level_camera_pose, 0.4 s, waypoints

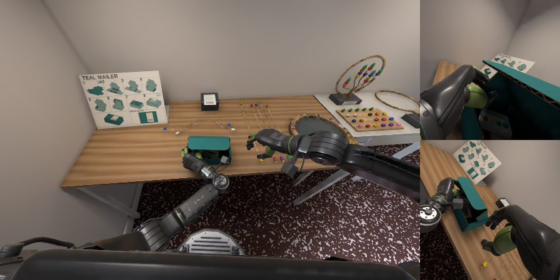R 170 432 306, -16 97 20, -60 -25 76, 31, tips 15 24 124, 24 70 125, 6 70 125, -10 40 66, -21 39 60. L -97 534 402, -26 25 93, 88 46 12, 0, tips 22 -43 123, 25 -58 127, 5 -51 125, -10 -43 55, -22 -42 51. Base. Head 2 50. Camera 1417, 0 77 64, 100 0 0
R542608327484597520440475576031t500500500i500500500m500500500r500500500l500500500 L476634350474525593588546512000t500500500i500500500m500500500r500500500l500500500 B500500500 E500500

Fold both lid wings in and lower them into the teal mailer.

L476634351474525593588546512028t494516501i499487498m501483500r500502507l500503504
